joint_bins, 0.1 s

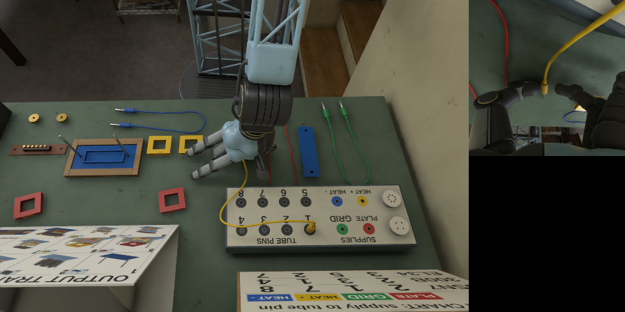R joints -26 69 -17 79 14 44 76, 767 155 12, -13 -16 -98, 37 -92 10, 28, tips 0 -27 158, 30 125 157, 0 24 160, -30 125 157. Torso joints 703. Camera 1130 192 678, -48 -7 -88, -11 99 -2

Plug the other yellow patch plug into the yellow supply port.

128 128 128 128 128 128 128 40 128 131 128 128 128 128 128 125 128 128 128 128 128
